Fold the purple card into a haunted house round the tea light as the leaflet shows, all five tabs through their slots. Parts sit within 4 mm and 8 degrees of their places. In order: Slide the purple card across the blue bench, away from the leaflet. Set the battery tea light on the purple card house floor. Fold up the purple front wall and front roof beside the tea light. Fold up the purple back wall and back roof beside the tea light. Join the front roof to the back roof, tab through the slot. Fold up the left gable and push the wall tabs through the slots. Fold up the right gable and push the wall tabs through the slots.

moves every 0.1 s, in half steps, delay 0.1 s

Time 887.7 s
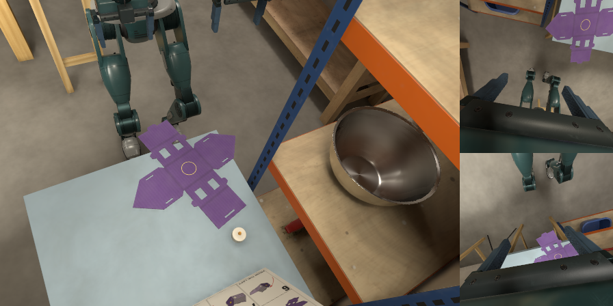C558 R457647415500600499590500543110e386605393 L525631424499600500410499456110e568588484

hold
R500504500 L500504500
R500514500e500514500 L500514500e500514500
R500528500e500530500 L500528500e500530500
R500540500e500540500 L500540500e500540500
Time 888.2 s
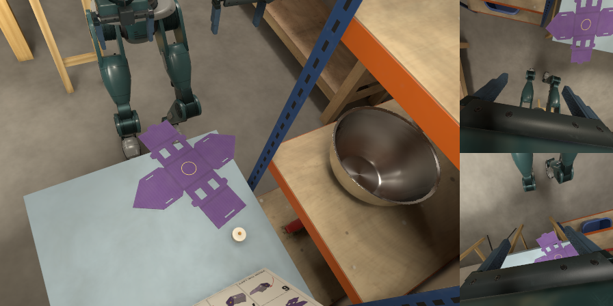C558 R457651415500600499590500543110e386608393 L525634424499600500410499456110e568592484

R500550500e500544500 L500550500e502544501
R500550500e500546500 L500550500e502546501
R500546500e500544500 L500546500e500544500
R500544500e500544500 L500544500e500544500
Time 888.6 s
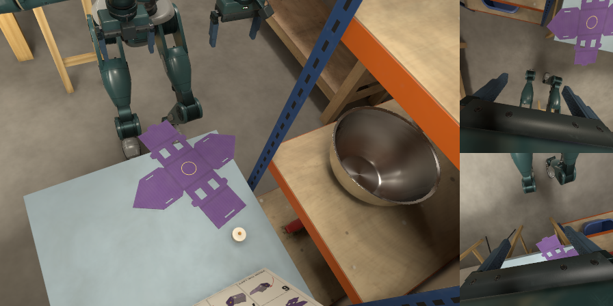C558 R457662415500600499590500543110e386618393 L525645424499600500410499456110e568601484

R500542500e500544500 L500542500e500544500
R500542500e500544500 L500542500e500544500
R500542500e500544500 L500542500e500544500
R500544500e500544500 L500542500e500542500
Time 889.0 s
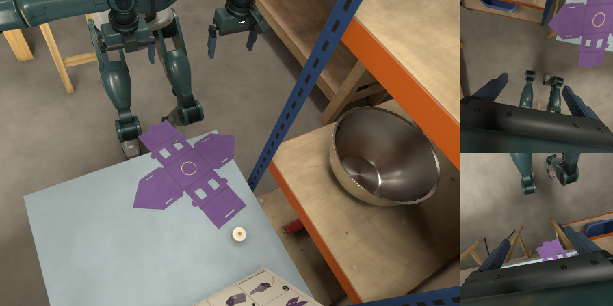C558 R457670415500600499590500543110e386625393 L525653424499600500410499456110e568609484

R500542500e500542500 L500542500e500542500
R500540500e500540500 L500540500e500542500
R500532500e500536500 L500532500e498538499
R500518500e500524500 L500518500e497524501
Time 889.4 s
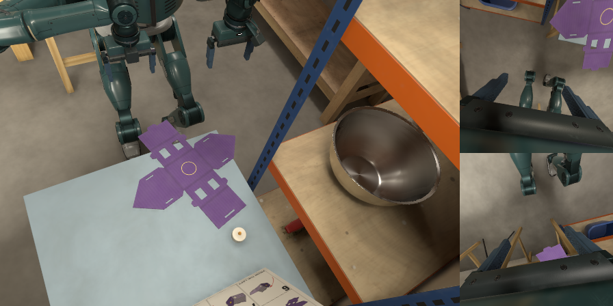C558 R457680415500600499590500543110e386637393 L525663424499600500410499456110e568620484

hold
hold
hold
hold
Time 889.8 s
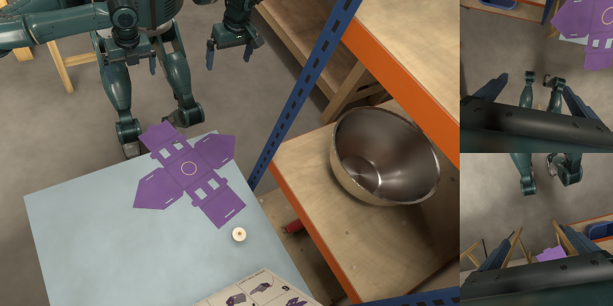C558 R457680415500600499590500543110e386638393 L525663424499600500410499456110e568621484

hold
B501499500
B504496499
B508490498
B512484497
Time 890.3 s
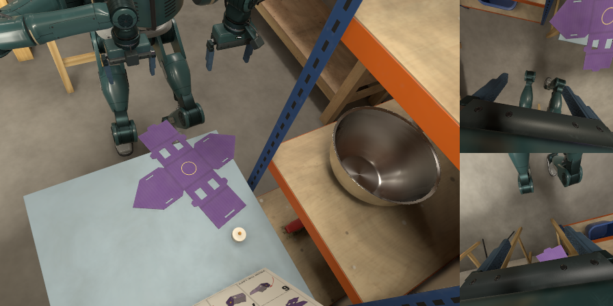C558 R456680413500600499590500543110e384638391 L525663422499600500410499456110e567621482

B516479497
B520476496
B523472495
B526469494
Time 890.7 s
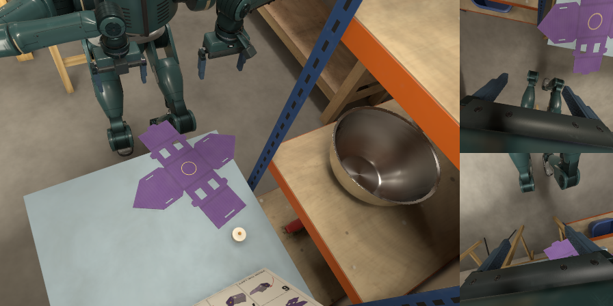C558 R451680404500600499591500542110e379638383 L519663412499600500410499457110e562621472

B527466494
B528464494
B529464494
B529465493
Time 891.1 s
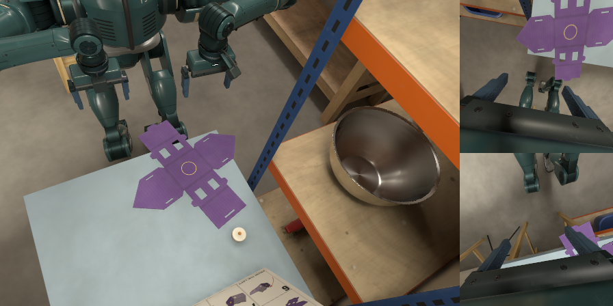C558 R439680384500600499592500540110e366638363 L508663392499600500409499459110e551621448

B528466493
B526467494
B524470495
B521474496
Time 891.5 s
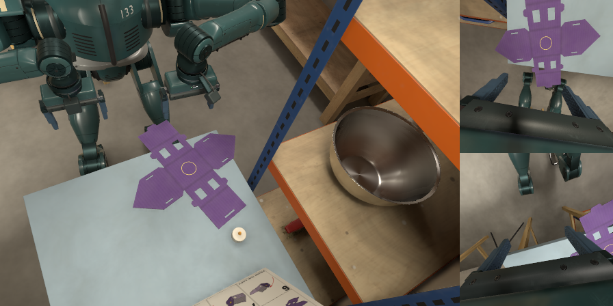C558 R429680367500600499592500538110e356638348 L498664373499600500408499461110e542621429

B518478496
B514483497
B510488498
B505493499
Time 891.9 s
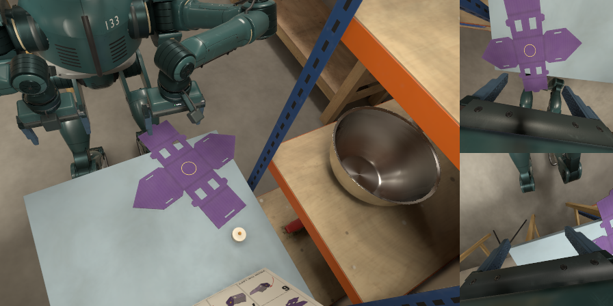C558 R422681357500600499593500537110e350638339 L491664362499600500408499462110e537621419

hold
hold
hold
hold
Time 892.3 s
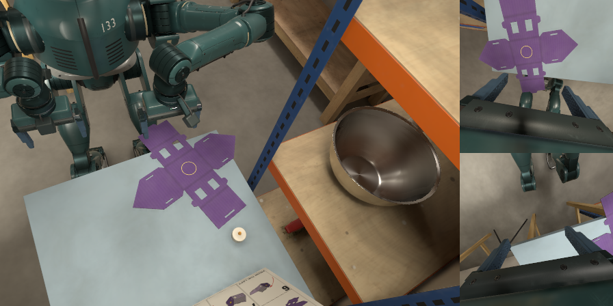C558 R421680356500600499593500537110e349638339 L491664361499600500408499462110e537621419

hold
R520506504500498500460 L513508487499496497460
R541512509500494500460 L527516471495490496460
R563518514500490500460 L540526454492484493460
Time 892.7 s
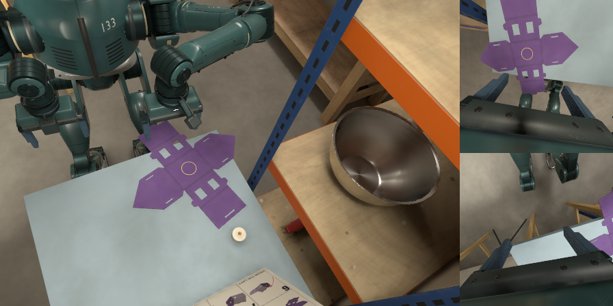C558 R426682357500600499592500539096e354638337 L493665358501600499409500459099e537622418

R577524517500488500460 L552530444491480491467
R586528520500486500460 L559534435489478490500
R592528520500486500460e595504498 L560536434487476489500e495510484
R592526520500486500500e596504504 L560536434487476489500e492510480
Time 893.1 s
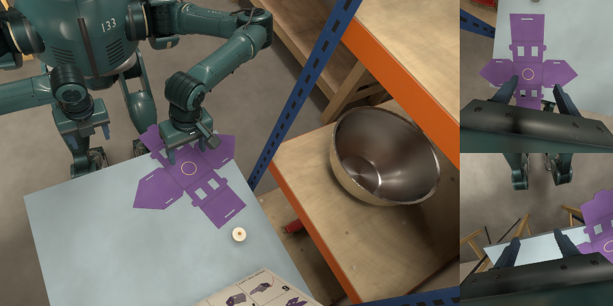C558 R444687361500600500588501548060e374639336 L506673344509599492417503444066e536625414

R592526522501484498500e591508511 L562534434487476489500e490514478
R592528520501484498500 L563536432487476489500e488518473
R592528520501486498500 L563536432487476489500e485520468
R592526520501486498500 L563536432487476489500e482520467
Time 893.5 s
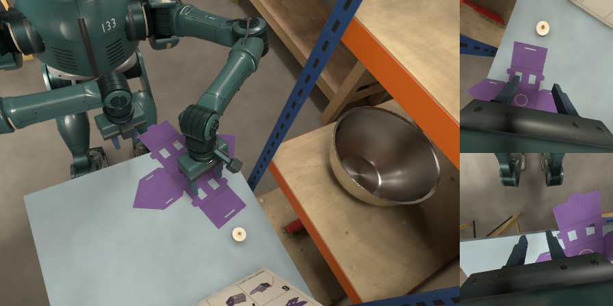C558 R465693365500600500582500558038e395641339 L519681329519597486430503429066e533629408

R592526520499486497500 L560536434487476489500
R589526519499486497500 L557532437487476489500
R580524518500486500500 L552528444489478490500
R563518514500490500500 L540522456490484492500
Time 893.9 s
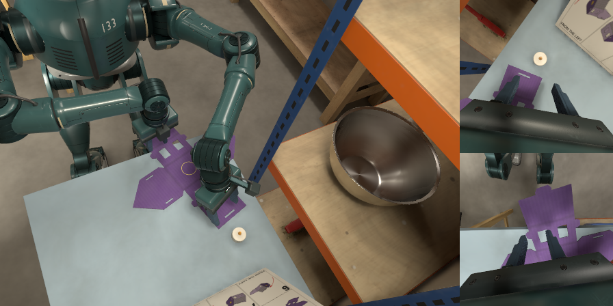C558 R484699370499600500575500566038e413645347 L532688316529594482444501417066e528634400

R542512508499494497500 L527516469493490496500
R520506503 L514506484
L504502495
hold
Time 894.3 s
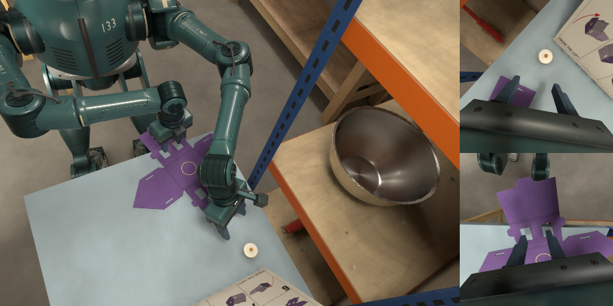C558 R490701371500600500573500568038e418646350 L536690312531593481447500415066e525637397

hold
hold
R502512501502498501500 L509500492499506497500
R504526501 L518502485497514495500
R502528501 L525506477496520494500
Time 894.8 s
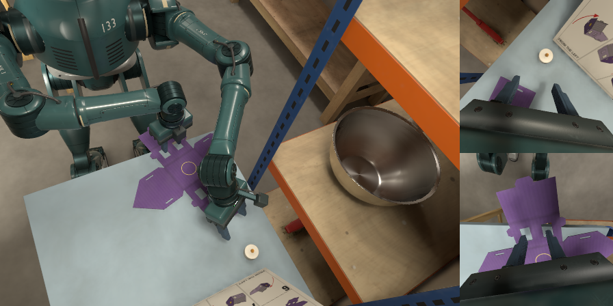C558 R490703371500600500573500569038e418648350 L537690311532592479445500417066e525637397

R500520500 L530506472494524494500
R500510500 L533510471494524494500
L532514473494522494500
R500502500 L525524477495516496500
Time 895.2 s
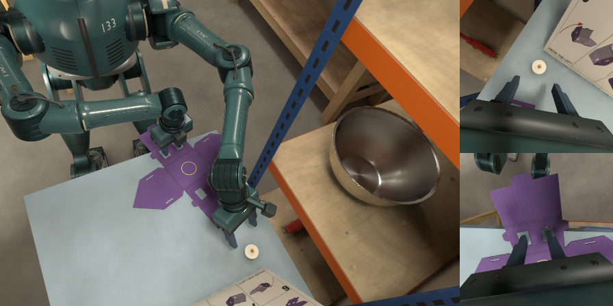C558 R490706371500600500573500569038e418649350 L544692305532590469431500427066e526641396

L519532481
L512538483
L511536487
L510532489
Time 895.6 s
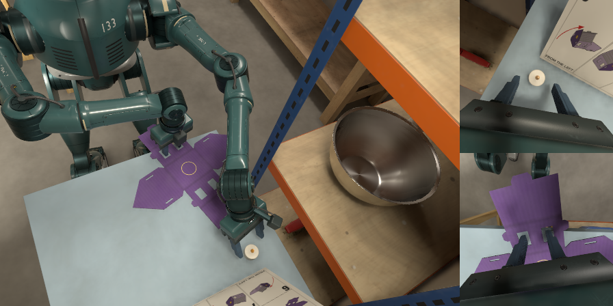C558 R490706371500600500573500569038e418649350 L548699301531589467428499431066e523646393

L510528489
L506518494
L503506499
hold
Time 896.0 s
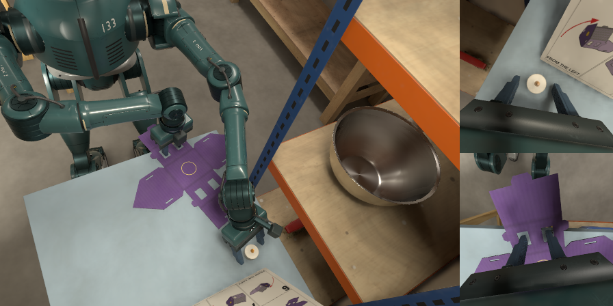C558 R490706371500600500573500569038e418649350 L550704299531589466428499431066e521649392

hold
hold
L507498492503500499500
L513498487
L507500492
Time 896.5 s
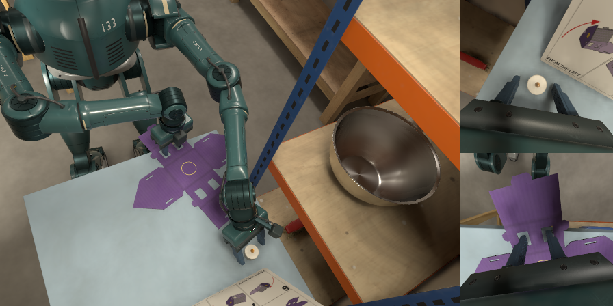C558 R490706371500600500573500569038e418649350 L550704298532589467428500431066e518651389

hold
hold
hold
hold
R500502500500500500484 L500500500500500500463
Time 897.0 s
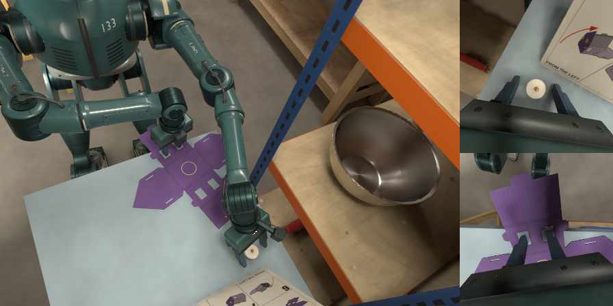C558 R490706371500600500573500569038e418649350 L551704298532589467428500431066e517651389

hold
hold
hold
hold
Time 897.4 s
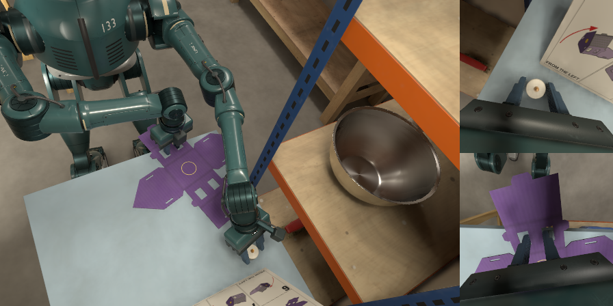C558 R490706371500600500573500569025e418649350 L551704298532589467428500431037e517651389

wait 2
L500500500500500500492
R500500500 L500490500
R500496500 L497468503500498500500
R491494497500504500500 L486460510500492500500
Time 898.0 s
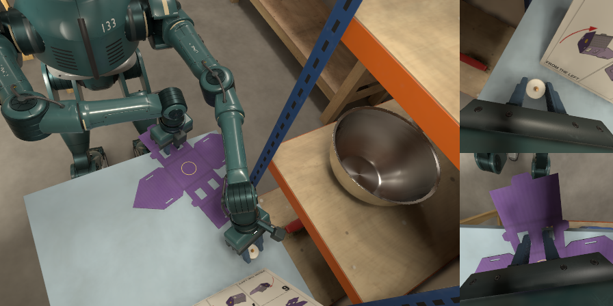C558 R490706371500600500573500569025e418649350 L551702298532589467428500431036e518649389

R473496493500508500500 L472468520500486500500
R451500490500514500500 L464484526500482500500
R435500487500518500500 L463494528500482500500
R425500484502520501500 L464500526502482501500
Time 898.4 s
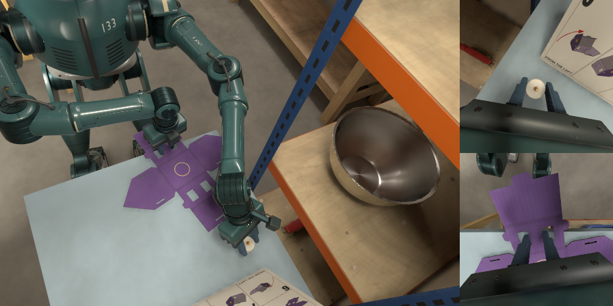C558 R482705369500600500578500563025e409648344 L545696302536589471436500423036e523643393

R423500485502522501500 L466500527501480503500
R433500486499520502500 L464500526499480502500
R451500490499514502500 L464500526500482500500
R470500494501508503500 L466500527500482500500
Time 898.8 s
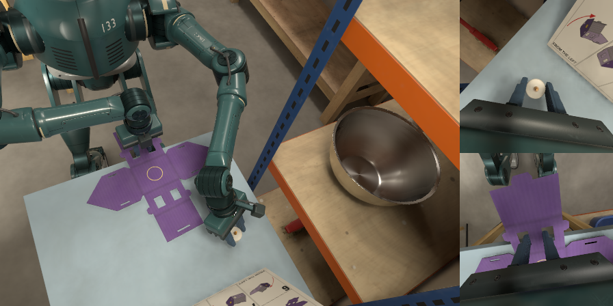C558 R467705366500600500586500550025e396647339 L537696308539589476448500415036e524640395

L464500526500482500500
L464500526500482500500
R500500500 L464500526500482500500e492482497
L464500526502482501500
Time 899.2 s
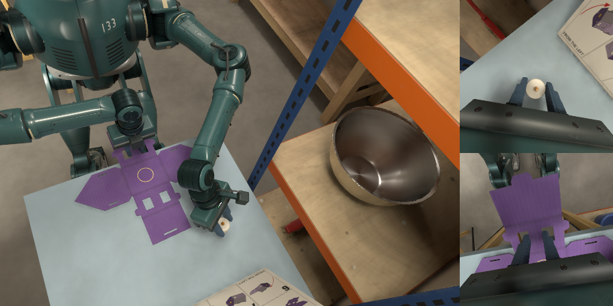C558 R464705366500600500588500548025e395647338 L529696314542589482460500408036e523636396

L464500526502482501500
L464500526499482502500
L464500526499480502500
L462500525500480500500
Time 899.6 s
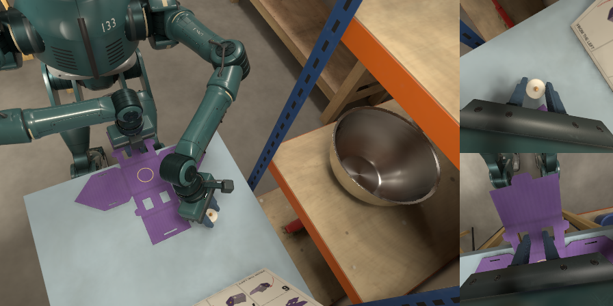C558 R464705366500600500587500548025e395647338 L521696319544589488474500404036e522634395

L462500525500482500500
L467500525500484500500
L472500522500484500500
L478500516502488501500
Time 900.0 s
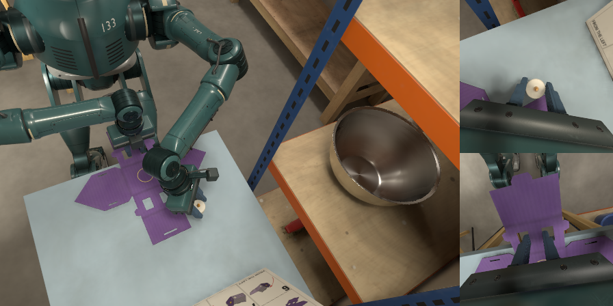C558 R464705366500600500587500548025e395647338 L513696325545589494487500401036e520633394

L489500507
hold
hold
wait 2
R500500500500500500513 L495500503498498499500
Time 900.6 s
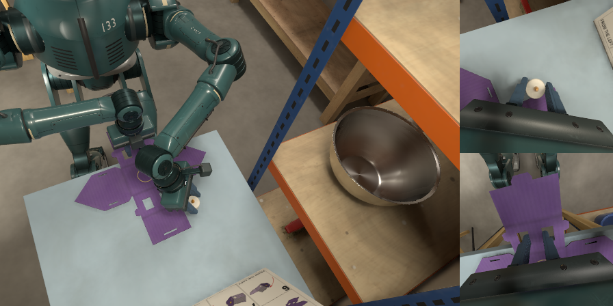C558 R464705366500600500587500548025e395647338 L511696326545589496491501400036e520633394

R500496500 L492500506498496499500
R500478500501500498500 L486500510500494500500
R499462502501500496488 L483500513500490500500
R492464504507502485500 L479500514500488500500
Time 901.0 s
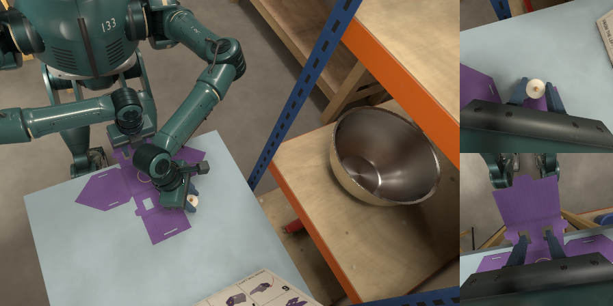C558 R464702366501600501587499549038e394645338 L509696328545589497494500400036e519633393

R486476504513504475500 L475500517500488500500
R484488505515502469500 L470500520500488500500
R485492508515502467500 L470500520500486500500
R485494508515502467500 L470500522502484501500
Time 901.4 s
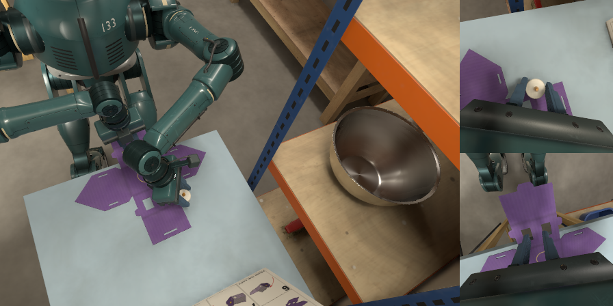C558 R462697367520598509586478546024e379649334 L503696332546589501504500400036e517632392

R484494505515502467500 L467502523502484501500
R484492505517504468500 L468502521500484500500
R483492507517504468500 L468502521500484500500
R483492507515502467500 L470500522500484500500
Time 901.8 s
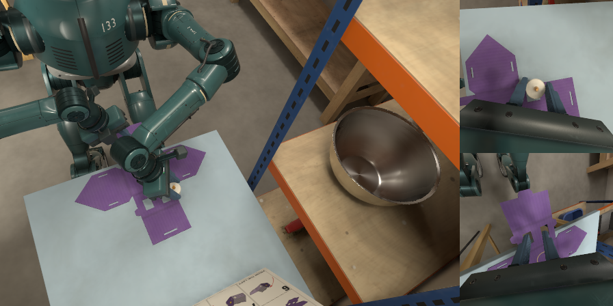C558 R458696368544588519578452540024e361658335 L496696336545589507516500401036e514632391

R482490504515502467500 L469500523500484500500
R482490504517502468500 L470500522500484500500
R484490505517502468500e428530527 L468500521500484500500
R484490505515502467500 L468500521500484500500
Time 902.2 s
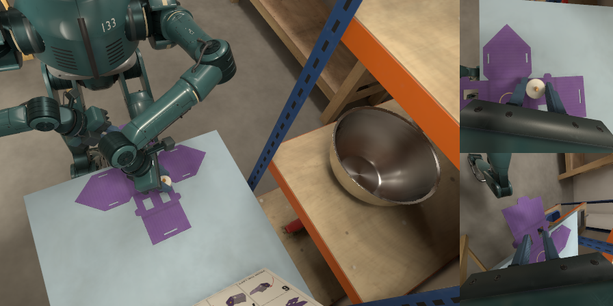C558 R454694369564571528564430532024e344666339 L489696341544589513528500404036e512632390

R481490506515502467500 L469500523500484500500
R480488504517504468500 L468500521500484500500
R480488504517504468500 L470502520500486500500e487492496
R480488502515502467500 L473502518500486500500
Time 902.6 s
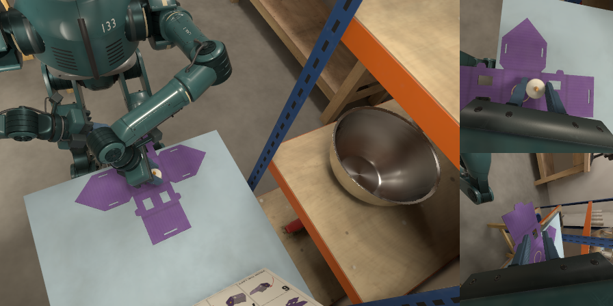C558 R450691370580549533544413521024e329673348 L482696346542589518540500408036e509631388

R480486502515502467500 L476502515500488500500
R480486502515502467500 L481508513499492502500
R478488501515502467500 L488512511499494502500
R478488501515504469500 L494514506500496500500
